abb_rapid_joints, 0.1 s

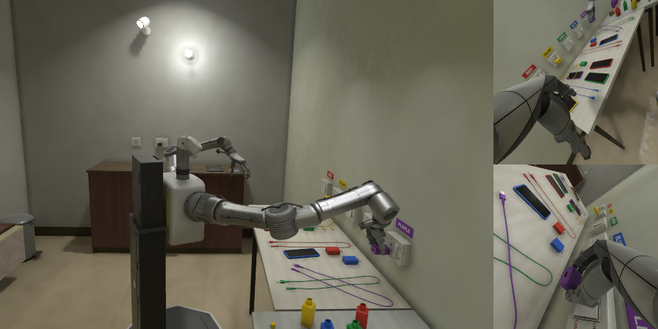R joints 55 91 -36 60 122 -83 -83, 596 -691 157, 31 -13 -94, 43 90 2, 38, tips 14 22 134, 26 75 136, 8 76 135, -11 46 60. L joints 53 95 -28 112 125 -69 -24, 542 369 203, 5 -7 -100, -49 87 -9, 104, tips 9 10 133, 25 -112 135, 6 -113 135, -11 -113 131. Torso joints 512. Base. Camera -423 -1481 690, 47 86 -19, 88 -48 4
T_ROB_R: MoveAbsJ [55.2,90.7,-35.7,59.9,122.5,-82.8,-83.5], vmax, fine, tool0;
T_ROB_R: g_MoveTo 37.8;
T_ROB_R: Set_thumb [13.8,21.7,133.9];
T_ROB_R: Set_index [25.9,75.5,135.8];
T_ROB_R: Set_middle [7.5,75.9,135.0];
T_ROB_R: Set_ring [-10.9,46.5,59.6];
T_ROB_L: MoveAbsJ [53.4,95.1,-27.5,111.9,125.1,-68.8,-24.3], vmax, fine, tool0;
T_ROB_L: g_MoveTo 103.7;
T_ROB_L: Set_thumb [8.8,9.9,133.1];
T_ROB_L: Set_index [24.9,-112.4,134.9];
T_ROB_L: Set_middle [6.5,-112.6,135.3];
T_ROB_L: Set_ring [-11.3,-113.2,131.3];
Set_torso [512.4];
Set_base [0.0,0.0,0.0];

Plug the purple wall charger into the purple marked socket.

T_ROB_R: MoveAbsJ [57.4,88.6,-35.9,56.6,120.3,-84.1,-84.3], vmax, fine, tool0;
T_ROB_R: g_MoveTo 22.5;
T_ROB_R: Set_thumb [17.8,58.7,121.9];
T_ROB_R: Set_index [23.4,55.5,129.8];
T_ROB_R: Set_middle [6.0,58.9,129.0];
T_ROB_R: Set_ring [-10.9,45.6,60.2];
T_ROB_L: MoveAbsJ [53.5,94.9,-27.6,111.8,124.9,-68.9,-24.3], vmax, fine, tool0;
Set_base [0.2,-0.1,0.0];
